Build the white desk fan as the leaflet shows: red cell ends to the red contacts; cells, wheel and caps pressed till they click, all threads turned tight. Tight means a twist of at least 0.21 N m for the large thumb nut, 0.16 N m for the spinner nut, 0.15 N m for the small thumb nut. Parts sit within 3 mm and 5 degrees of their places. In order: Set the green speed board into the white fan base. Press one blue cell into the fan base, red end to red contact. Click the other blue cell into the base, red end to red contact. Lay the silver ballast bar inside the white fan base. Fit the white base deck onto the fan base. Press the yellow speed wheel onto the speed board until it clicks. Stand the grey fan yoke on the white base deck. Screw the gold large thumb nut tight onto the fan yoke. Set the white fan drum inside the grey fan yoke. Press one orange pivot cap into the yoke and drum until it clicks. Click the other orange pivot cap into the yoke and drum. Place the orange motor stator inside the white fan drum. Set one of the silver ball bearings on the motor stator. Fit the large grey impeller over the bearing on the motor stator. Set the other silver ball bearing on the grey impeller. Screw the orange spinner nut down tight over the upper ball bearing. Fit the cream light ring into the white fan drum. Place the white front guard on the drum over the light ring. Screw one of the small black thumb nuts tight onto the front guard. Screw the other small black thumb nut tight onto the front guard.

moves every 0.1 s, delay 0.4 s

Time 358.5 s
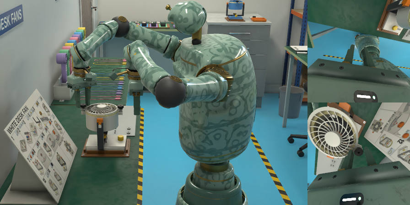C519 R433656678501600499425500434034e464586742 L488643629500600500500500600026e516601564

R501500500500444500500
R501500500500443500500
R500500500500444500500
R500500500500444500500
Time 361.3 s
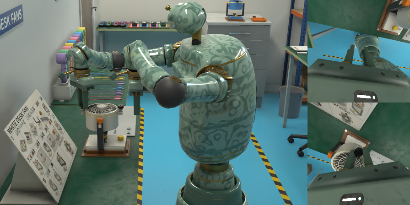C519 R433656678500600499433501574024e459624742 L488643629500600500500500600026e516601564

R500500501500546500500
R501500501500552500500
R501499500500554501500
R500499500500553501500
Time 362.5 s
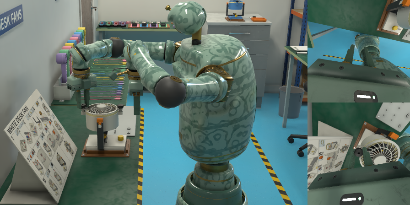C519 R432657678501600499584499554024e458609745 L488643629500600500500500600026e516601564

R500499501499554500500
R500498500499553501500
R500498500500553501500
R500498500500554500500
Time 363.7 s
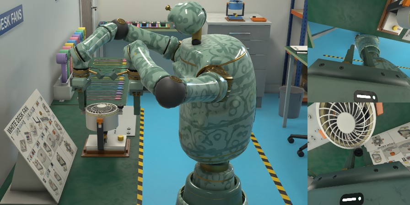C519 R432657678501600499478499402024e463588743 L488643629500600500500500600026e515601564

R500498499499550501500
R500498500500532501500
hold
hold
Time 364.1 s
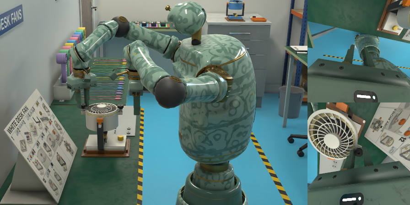C519 R432657678501600499416501446024e465585741 L488643629500600500500500600026e515601564

hold
R500499500500500500510
R500499500500500500509
hold
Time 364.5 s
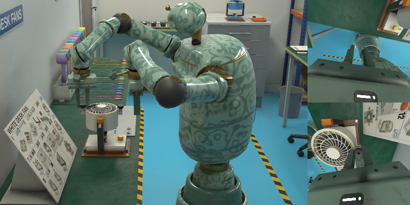C519 R433657678501600499402501482024e467580739 L488643629500600500500500600026e515601564

R501499500500499500500
R501499500500495500500
R501499500500488500500
R501499501500475500500
R501499501500458500500
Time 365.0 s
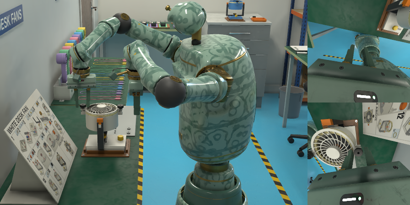C519 R432657678501600499402500482033e467580739 L488643629500600500500500600026e515601564

R501500500500447500500
R500500500500444500500
R500500500501444500500
R500500501500445500500
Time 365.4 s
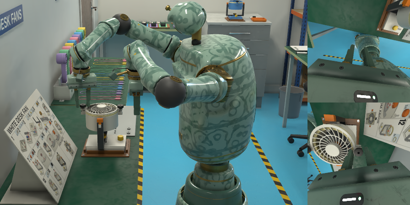C519 R432656678501600499407500464033e466582740 L488643629500600500500500600026e515601564

R501500501500445500500
R501500501500444501500
R501500500500445501500
R501500500501444500500
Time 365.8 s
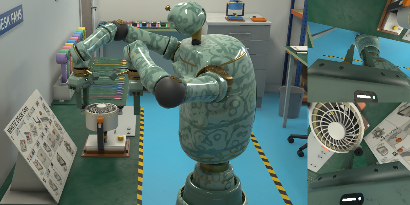C519 R432656678501600499460499408033e463590743 L488643629500600500500500600026e515601564

R500500500501445500500
R500500500500445500500
R501500500500444500500
R501500500500444500500
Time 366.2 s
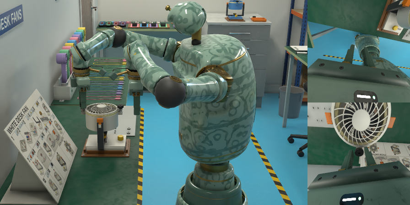C519 R432656678500600498540498408033e460598746 L488643629500600500500500600026e515601564

R501500500500444500500
R501500500500445500500
R501500500500445501500
R501500500500444501500
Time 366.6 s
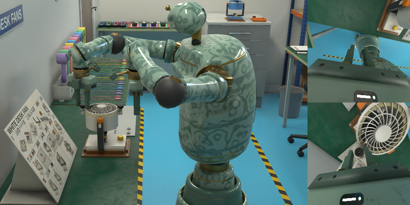C519 R432656678501600499590499457033e459605746 L488643629500600500500500600026e515601564

R501500500501444500500
R500500500501444500500
R500500500500444500500
R501500500499445500500
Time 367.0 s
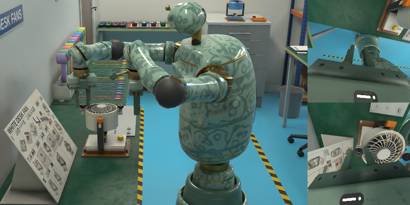C519 R432656678501600499593499536033e458612745 L488643629500600500500500600026e515601564

R501500500500444500500
R501500500500444501500e501510496
R501500500500457501500
R500499500500479500500
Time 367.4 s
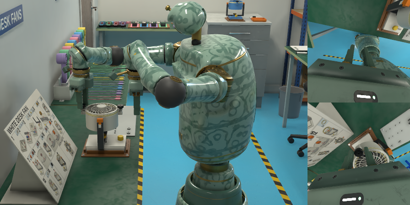C519 R432656678501600499527500596033e458619743 L488643629500600500500500600026e515601564

R500499500
hold
R501500500500500500467
hold
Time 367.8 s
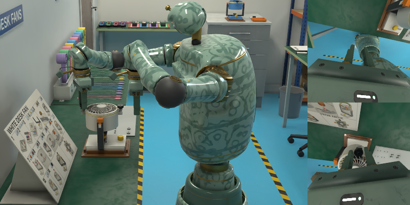C519 R432656678501600499454501589033e459624742 L488643629500600500500500600026e516601564

hold
hold
R501500500500505501500
R501501500500512501500
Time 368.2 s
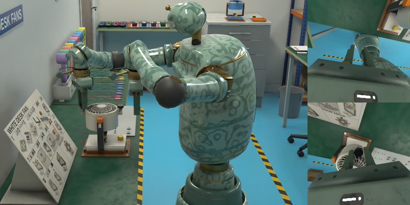C519 R432656678501600499449501586024e459624741 L488643629500600500500500600026e516601564

R501501501500525500500
R500501501500542500500
R500500500500553500500
R501499500500555500500
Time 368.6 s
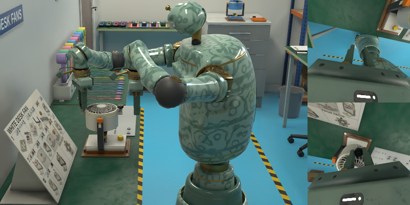C519 R432656678501600499452501587023e459624742 L488643629500600500500500600026e515601564

R501499500500556500500
R501499501500556500500
R500499501499556500500
R500499500499555500500
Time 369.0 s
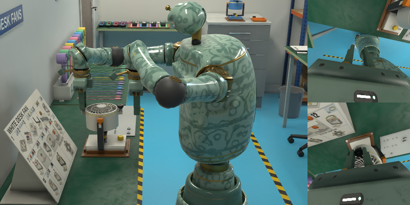C519 R432657678501600499514501599023e458619744 L488643629500600500500500600026e516601564

R500499500499556500500
R500499500500556500500
R500499500500556500500
R500499500500556500500
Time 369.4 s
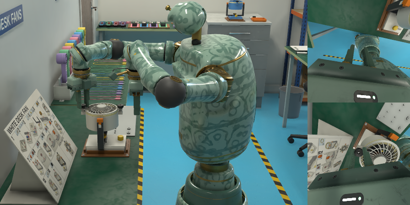C519 R432657678501600499582500558023e458611745 L488643629500600500500500600026e516601564

R501498500500556501500
R501498500500556501500
R501498500499556500500
R500499500499556500500
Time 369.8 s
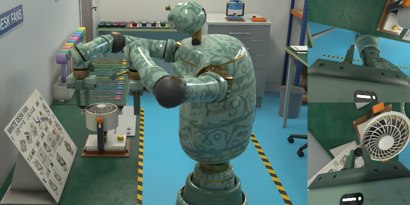C519 R432657678501600499598499479023e459603745 L488643629500600500500500600026e515601564

R500499500499556500500
R500498500499555500500
R500498500499556500500
R501498500499555500500
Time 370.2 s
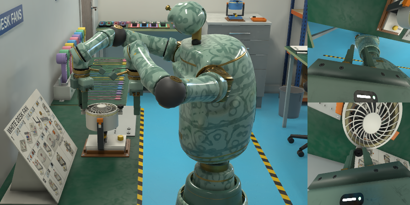C519 R432657678500600499560499420023e461595745 L488643629500600500500500600026e515601564

R500498500499555500500e504490497
R500499500499556500500
R500499500500557500500
R500498500500556500500
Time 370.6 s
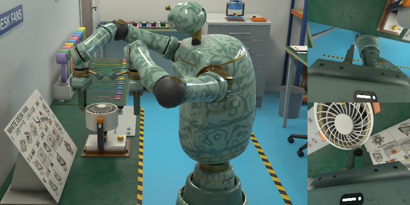C519 R432657678501600499482499402023e463588743 L488643629500600500500500600026e515601564

R500498500500544500500
R500498500500522500500
hold
hold
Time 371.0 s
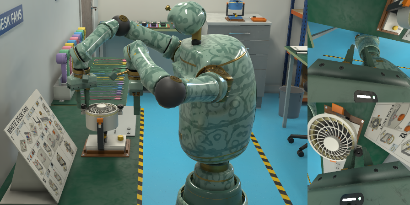C519 R432657678501600499411500455023e465583740 L488643629500600500500500600026e515601564

R500498501500499500510
hold
hold
R501500500
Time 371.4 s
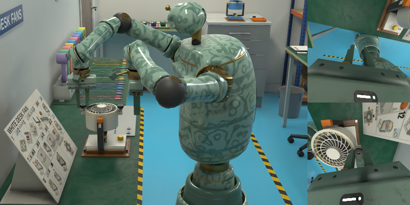C519 R432657678501600499401501483023e467580738 L488643629500600500500500600026e515601564

R501500500500499500500
R501499500500492500500
R501499500500482500500
R501499500500467500500
R500500501500453500500
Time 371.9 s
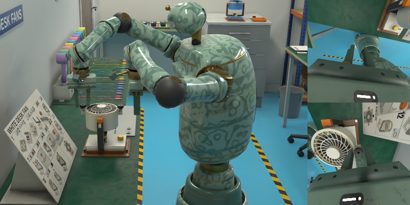C519 R432657678501600499401501483033e467580738 L488643629500600500500500600026e515601564

R500500501500446500500
R500500500500445500500
R501500500500444500500
R501500500500445500500
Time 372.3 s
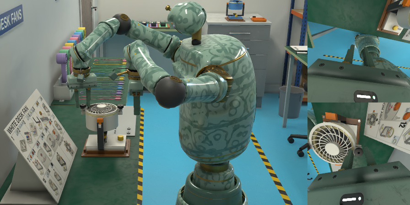C519 R432657678501600499409500458033e466582740 L488643629500600500500500600026e515601564

R501500500500444501500
R501500500500445501500
R501500501501445500500
R501500500501444500500
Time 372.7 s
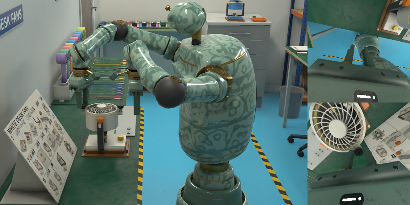C519 R432657678501600499467499406033e462590744 L488643629500600500500500600026e516601564

R500500500500444500500
R501500500500445500500
R500500501500445500500
R501500500500445500500
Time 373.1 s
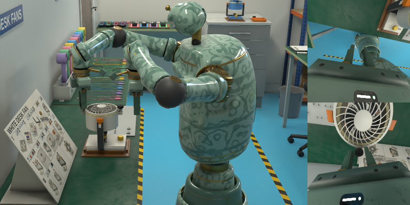C519 R433657678501600499536498407033e460598746 L488643629500600500500500600026e516601564

R501500500500445500500
R501500500500445501500
R501500500500444501500
R501500500500444500500
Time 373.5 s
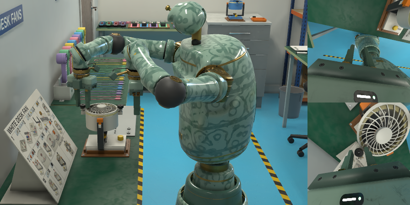C519 R432657678501600499596499472033e459605746 L488643629500600500500500600026e515601564

R500500500501445500500
R500500500500444501500
R501500500500444500500
R501500500500445500500
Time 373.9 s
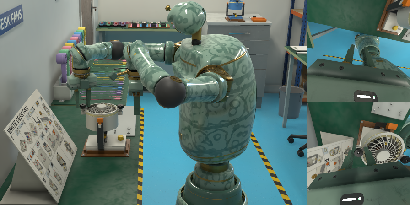C519 R432657678501600498591500542033e458613745 L488643629500600500500500600026e515601564

R501500500500445500500
R501499500500449501500e501509497
R501499500500468501500
R500499500500487500500
